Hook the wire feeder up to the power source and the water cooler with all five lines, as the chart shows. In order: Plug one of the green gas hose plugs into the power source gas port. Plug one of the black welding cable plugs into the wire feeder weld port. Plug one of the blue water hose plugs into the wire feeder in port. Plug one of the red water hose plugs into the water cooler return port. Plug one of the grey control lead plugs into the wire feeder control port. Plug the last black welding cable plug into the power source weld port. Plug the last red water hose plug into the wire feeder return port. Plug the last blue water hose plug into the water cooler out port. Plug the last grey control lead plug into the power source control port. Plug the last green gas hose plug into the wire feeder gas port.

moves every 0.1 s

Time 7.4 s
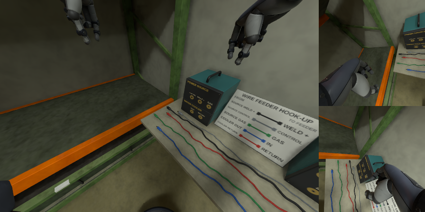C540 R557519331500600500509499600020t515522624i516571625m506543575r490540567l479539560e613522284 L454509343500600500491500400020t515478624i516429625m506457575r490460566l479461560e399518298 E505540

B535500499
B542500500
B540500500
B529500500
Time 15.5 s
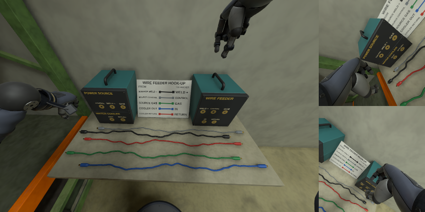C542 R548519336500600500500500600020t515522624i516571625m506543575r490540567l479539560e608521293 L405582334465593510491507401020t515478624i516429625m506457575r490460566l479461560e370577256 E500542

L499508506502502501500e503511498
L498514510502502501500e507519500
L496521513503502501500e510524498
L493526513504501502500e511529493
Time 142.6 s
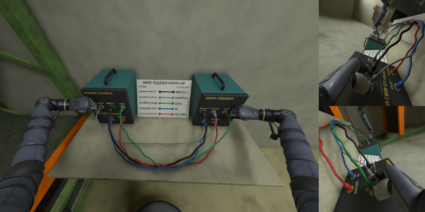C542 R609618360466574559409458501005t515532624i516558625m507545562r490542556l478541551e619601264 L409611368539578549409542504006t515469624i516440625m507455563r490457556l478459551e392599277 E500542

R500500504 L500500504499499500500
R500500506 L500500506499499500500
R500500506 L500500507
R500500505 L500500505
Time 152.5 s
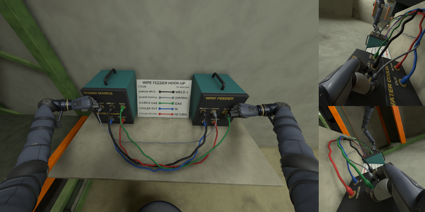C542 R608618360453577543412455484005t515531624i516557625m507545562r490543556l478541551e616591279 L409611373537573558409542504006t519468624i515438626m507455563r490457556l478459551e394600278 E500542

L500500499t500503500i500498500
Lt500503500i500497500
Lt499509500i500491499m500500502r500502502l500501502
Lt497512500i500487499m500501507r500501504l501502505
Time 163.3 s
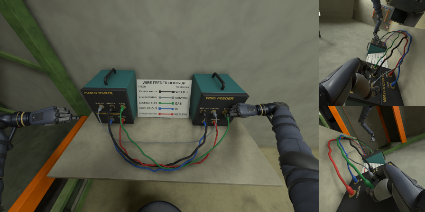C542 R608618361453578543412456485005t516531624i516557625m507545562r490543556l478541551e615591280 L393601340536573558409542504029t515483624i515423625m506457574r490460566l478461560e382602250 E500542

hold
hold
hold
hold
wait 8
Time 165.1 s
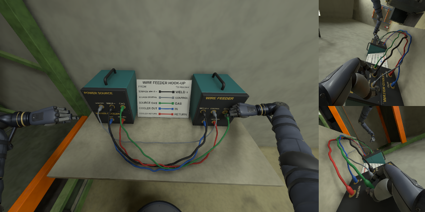C542 R608618361453578543412456485005t515531624i516557625m507545562r490543556l478541551e615591280 L393601340536573558409542504029t515483624i515423625m506457574r490460566l478461560e382602250 E500542

hold
hold
hold
hold
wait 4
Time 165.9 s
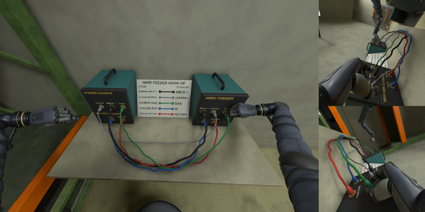C542 R608618361453578543412456485005t515531624i516557625m507545562r490543556l478541551e615591280 L393601340536573558409542504029t515483624i515423625m506457574r490460566l478461560e382602250 E500542

hold
hold
hold
hold
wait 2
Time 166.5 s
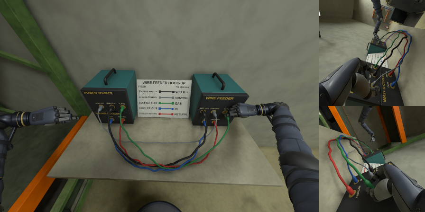C542 R608618361453578543412456485005t515531624i516557625m507545562r490543556l478541551e615591280 L393601340536573558409542504029t515483624i515423625m506457574r490460566l478461560e382602250 E500542

hold
hold
hold
hold
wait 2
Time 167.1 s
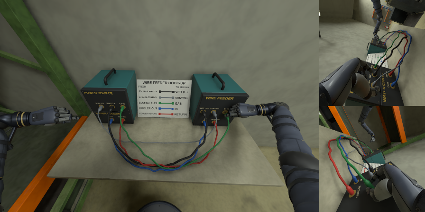C542 R608618361453578543412456485005t515531624i516557625m507545562r490543556l478541551e615591280 L393601340536573558409542504029t515483624i515423625m506457574r490460566l478461560e382602250 E500542

hold
hold
hold
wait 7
R501500501
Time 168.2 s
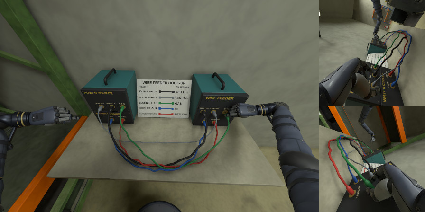C542 R608618361453578543412456485005t515531624i516557625m507545562r490543556l478541551e615591280 L393601340536573558409542504029t515483624i515423625m506457574r490460566l478461560e382602250 E500542

R501501502
R500501503
R500500503
R500499504
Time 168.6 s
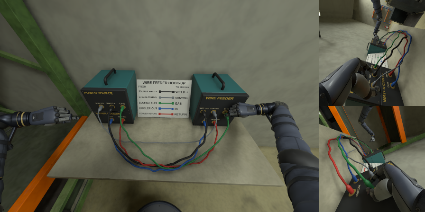C542 R609619362453578543412456484005t515531624i516557625m507545562r490543556l478541551e615589282 L393601340536573558409542504029t515483624i515423625m506457574r490460566l478461560e382602250 E500542

R501499504
hold
hold
R500499501
hold
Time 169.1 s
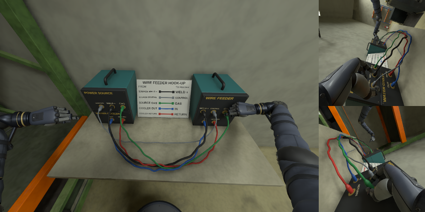C542 R609619363453578542412455485005t516531624i516558625m507545562r490543556l478541551e614588284 L393601340536573558409542504029t515483624i515423625m506457574r490460566l478461560e382602250 E500542

R501498501501501500500
R501497502501502500500
R501497502502503500500
R501497501503504500500
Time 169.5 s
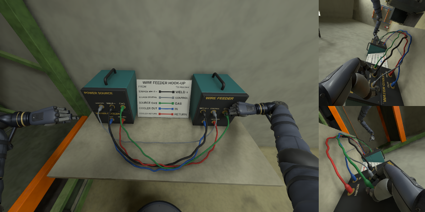C542 R609618363455577545411456486005t516531624i516558625m507545562r490543556l478541551e615590282 L393601340536573558409542504029t515483624i515423625m506457574r490460566l478461560e382602250 E500542

R501498501504505500500
R501498501504506500500
R501497501504506500500
R501497502503505500500
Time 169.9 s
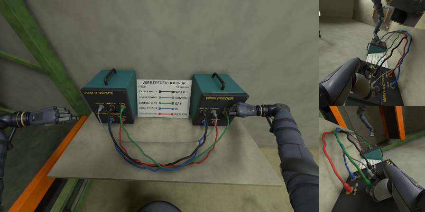C542 R608618363459575552410457491005t516531624i516558625m507545562r490543556l478541551e616595276 L393601340537573558409542504029t515483624i515423625m506457574r490460566l478461560e382602250 E500542

R502497502502503500500
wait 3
Rt501532486
hold
hold
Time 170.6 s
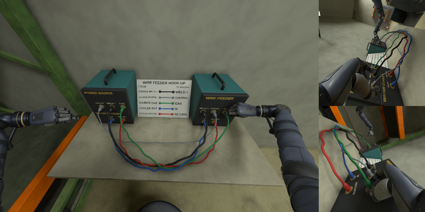C542 R608618363460574553410457492005t517531624i516558625m507545562r490543556l478541551e616596274 L393601340536573558409542504029t515483624i515423625m506457574r490460566l478461560e382602250 E500542

R503498504503500500500
R503499506506498499500
R503499508507497498500
R504499510508497498500
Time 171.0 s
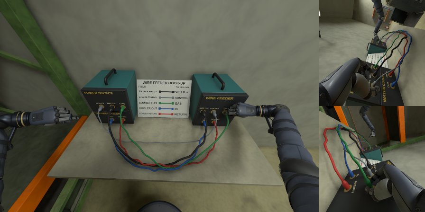C542 R609618365459572556410459487004t518533624i516559625m507545562r490543556l478541551e616595277 L393601340536573558409542504029t515483624i515423625m506457574r490460566l478461560e382602250 E500542

R503500512507498499500t498530486
R502501512505499499500
R502501512t498527488i507468484
R501501513 L500501503500499500500
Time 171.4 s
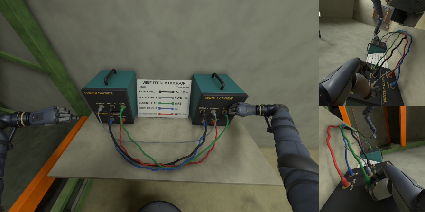C541 R610617368458569559410461481002t524536622i515560626m507545562r490543556l478541551e615593280 L393600340536572559409542504029t515483624i515423625m506457574r490460566l478461560e382602251 E500542

hold
R500502510
L501501503
hold
hold
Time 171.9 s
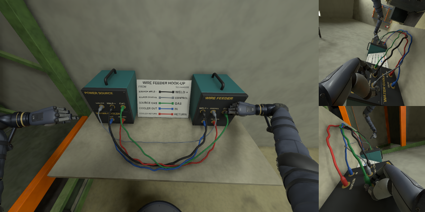C541 R610617368458568559410461481001t525537622i515560626m507545562r490543556l478541551e615592281 L393600340536572559409542504029t515483624i515423625m506457574r490460566l478461560e382602251 E500542

R500502507500503501500
R499501502499505501500 L501502504
R499501499498505501500
R498500498499504502500e505506486
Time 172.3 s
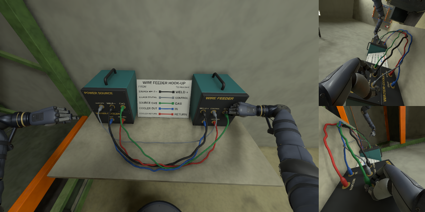C542 R610617366460569560410460486002t524535623i516560626m507545562r490543556l478541551e615595276 L393601340536573559409542504029t515483624i515423625m506457574r490460566l478461560e382602249 E500542

R498500498499503502500
hold
R499500499
L500500501
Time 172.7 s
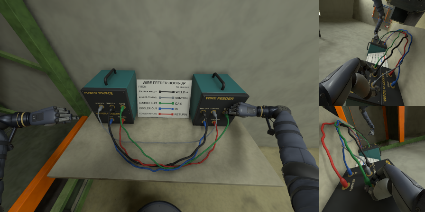C542 R609617365460569561410458488003t523535623i516559626m507545562r490543556l478541551e616596273 L393601340536573559409542504029t515483624i515423625m506457574r490460566l478461560e382602249 E500542

Rt498527488
hold
R499500501 L499500498
R500499503
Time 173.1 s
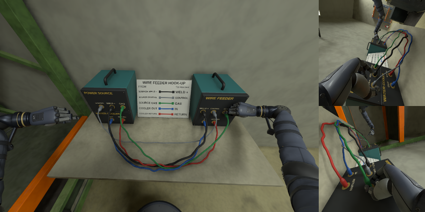C542 R609617366460569560410458488002t523535623i516559626m507545562r490543556l478541551e616596274 L393601340536573559409542504029t515483624i515423625m506457574r490460566l478461560e382602249 E500542

R500499504i506469485
L500500501
hold
Rt498528487
R500500501500500500500
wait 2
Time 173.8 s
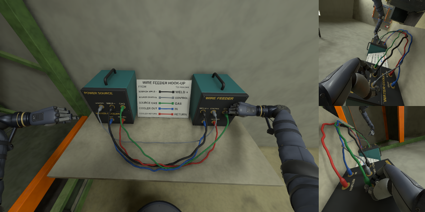C542 R609617366460569560410458488002t524535623i516559626m507545562r490543556l478541551e616595275 L393601340536572559409542504029t515483624i515423625m506457574r490460566l478461560e382602250 E500542

hold
hold
R500500500500500500500
hold
hold
hold
R500500500500500500500
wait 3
Rt499520492i504478491
Rt500506498i501493498
Rt500499500i500501500
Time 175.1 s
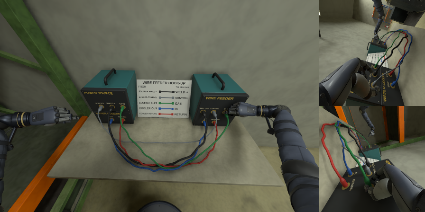C542 R610617366460569560410458487004t524534623i516560626m507545562r490543556l478541551e616595275 L393601340536573559409542504029t515483624i515423625m506457574r490460566l478461560e382602249 E500542

Rt499498500i499502500
Rt499497500i499503500
Rt499496500i499504499m500500501r500500501
Rt495492501i500507499m500500502r500499502l501498503
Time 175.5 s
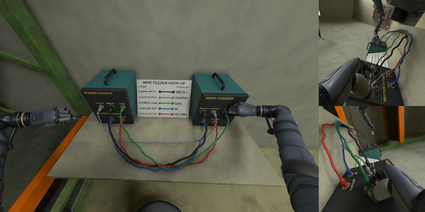C542 R610617366460569560410458488008t524531623i515563626m507545562r490543556l478541551e616595275 L393601340536573559409542504029t515483624i515423625m506457574r490460566l478461560e382602249 E500542

Rt494494501i500505499m500499507r500498506l500498505
Rt494497501i500503500m500497506r500499504
Rt496499500m500499508
R500500500500501500500t497500500r500498503l500501503
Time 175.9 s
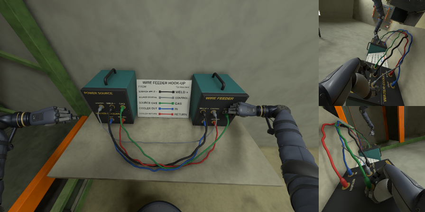C542 R609617366460569560410458488015t517526624i515569625m507543571r490541561l478539555e616595275 L393601340536573559409542504029t515483624i515423625m506457574r490460566l478461560e382602249 E500542

R499501498502506500500m499501504r500498504
R499502496503509500500l501500503
R498502494504510501500r500500502
R498502493504510501500m500500501r500501501
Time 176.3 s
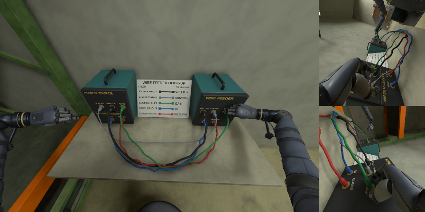C542 R609618364468566568409458498016t515525624i515569625m506543573r490539565l479540559e617601266 L393601340536573559409542504029t515483624i515423625m506457574r490460566l478461560e382602250 E500542

R498502493503508501500r500501501l500499501
R498501495502506501500
R499501497
R500501499501501500500
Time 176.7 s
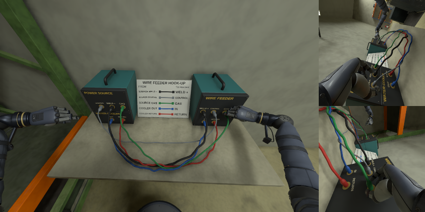C542 R609618363473564572410458504016t515525624i515569625m506543574r490540566l478539560e617605259 L393601340536572559409542504029t515483624i515423625m506457574r490460566l478461560e382602249 E500542

hold
hold
hold
Rt500504500i500495500
hold
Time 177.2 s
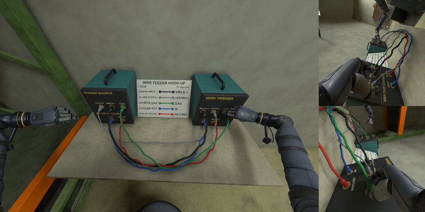C542 R609618363473564572410458504013t515527624i515567626m506543574r490540566l478539560e617606258 L393601340536573559409542504029t515483624i515423625m506457574r490460566l478461560e382602249 E500542

Rt500504500i500495500
Rt499503500i500495500
Rt499503500i500495500
Rt500503500i501494500
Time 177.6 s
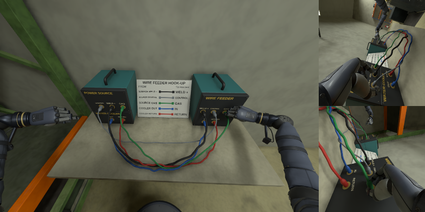C542 R609618363473564572410458504007t515531624i515563626m506543574r490540566l478539560e617606258 L393601340536573559409542504029t515483624i515423625m506457574r490460566l478461560e382602249 E500542

Rt500503500i500500499
Rt501500500i500497499
Rt501512496i502485495m500500499r500500499l501501499
Rt503522492i505474490m500500497r500500497l501501497
Rt503529488i506468485
Rt503528488m500500497r500500497l501500497
Rm500500497r500500497l501500498
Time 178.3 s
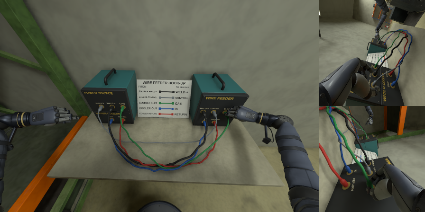C542 R609618363473564572409458504003t515533624i516559625m506544571r490540563l479540557e617606258 L393601340536572559409542504029t515483624i515423625m506457574r490460566l478461560e382602249 E500542

Rm500500497l500500498
Rm500500497r500500497l500500498
hold
Rm500500497r500501497l500501498
R501500502500499500500t504529487m500500497l500501498
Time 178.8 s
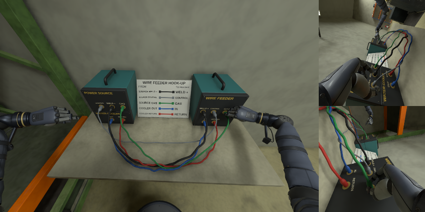C542 R609618363473564572410458504003t515534624i516560625m506544567r490540559l479540554e617606258 L393601340536573559409542504029t515483624i515423625m506457574r490460566l478461560e382602249 E500542

R502500505501497500500
R503500508502496500500t503529487i506468484m500500497r500501499l500501498
R503501511502496500500
R503501513502497500500
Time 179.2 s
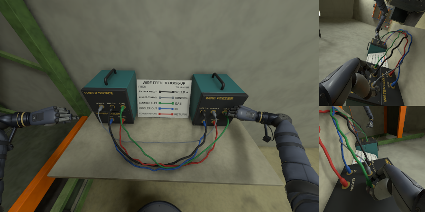C541 R609618365468563571410458497003t518534623i516560626m506544563r490541557l478541551e616604264 L393601340536572559409542504029t515483624i515423625m506457574r490460566l478461560e382602250 E500542

R503501514502498500500m500501499r499501499
R503501516 L500501503
R503501514
R502502513
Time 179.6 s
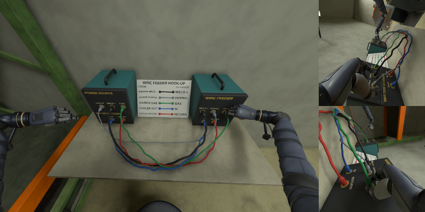C541 R610618367466562571410458494003t521535623i516561626m506545562r490542556l478541551e616602269 L393600340536572559409542504029t515483624i515423625m506457574r490460566l478461560e382602251 E500542

hold
hold
R500502507500504500500
R499501502499506500500
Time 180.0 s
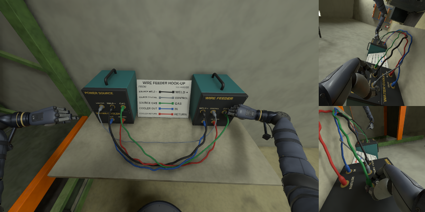C541 R610618367468562571409458496003t521535623i516561626m507545562r490542556l478541551e616603267 L393600340536572559409542504029t515483624i515423625m506457574r490460566l478461560e382602251 E500542

R499501499498505500500
R499500497499504500500 L501501502
hold
R500500499t501528487r500501499
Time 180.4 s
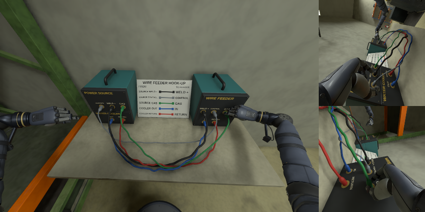C542 R609618364472564572409458502003t518535623i515561626m507545562r490542556l478541551e616605261 L393601340536573559409542504029t515483624i515423625m506457574r490460566l478461560e382602249 E500542

L501499500
R501500499
Rt501522491i504475489
Rt500507498i501491498 L500500500
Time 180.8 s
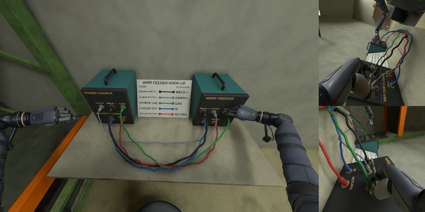C542 R610618364472563572409458502003t519535623i517561626m507545562r490543556l478541551e617605261 L393601340536573559409542504029t515483624i515423625m506457574r490460566l478461560e382602249 E500542

R500500498t500499500i499500500
R499500498499500500500t500498500i496502499 L500500499
Rt501497500i499502499
Rt500496500i499503499
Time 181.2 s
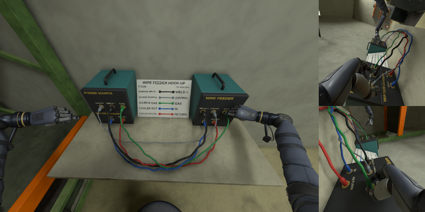C542 R609618364472564572409458502007t518532624i515564626m506545562r490543556l478541551e616605261 L393601340536573559409542504029t515483624i515423625m506457574r490460566l478461560e382602249 E500542

Rt498488500i499511499m500499505r500498504l500499504
Rt498486501i500513500m500499504r500499504l500499503
Rt498489501i500510500m500499507r500498507l501498506
Ri500504500m500499507l500500503
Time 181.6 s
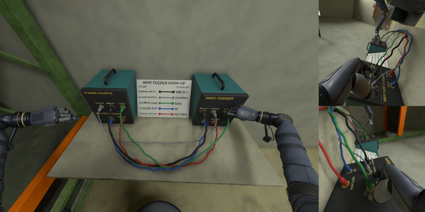C542 R609618364472564572409458502026t516519624i515576625m506544567r490541560l478540554e616605261 L393601340536573559409542504029t515483624i515423625m506457574r490460566l478461560e382602249 E500542

Rt499498500m500500506r500500504l500500503
Rm500500504r500500502l500500502
Rr500500502
R501498497
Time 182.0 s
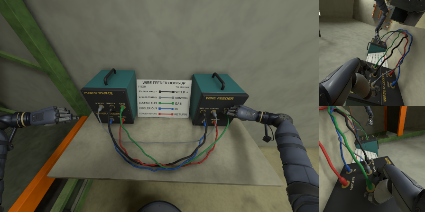C542 R609618364472564572409458502028t516517624i515577625m506543574r490541565l478540558e616605261 L393601340536573559409542504029t515483624i515423625m506457574r490460566l478461560e382602249 E500542

R502496494r500500502l501500501
R504493488r500500501
R506491481
R509489472l500499501e511498473 L500499499
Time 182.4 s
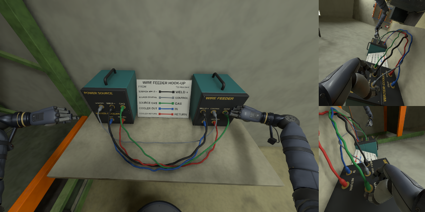C542 R611616360472564572409458502028t516517624i515577625m506543574r490540566l479540559e619605256 L393601340536573559409542504029t515483624i515423625m506457574r490460566l478461560e382602249 E500542

R513489465e512497467
R516489459e510498464
R518491456e507498463 L500500500
R517493459e505498466
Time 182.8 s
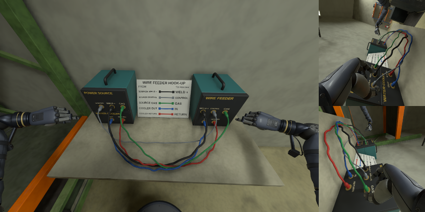C542 R618610341472564572409458502028t516517624i515577625m506543574r490540566l478539560e623604240 L393601340536572559409542504029t515483624i515423625m506457574r490460566l478461560e382602249 E500542

R515493464
R511495475
R506498485
R503500493
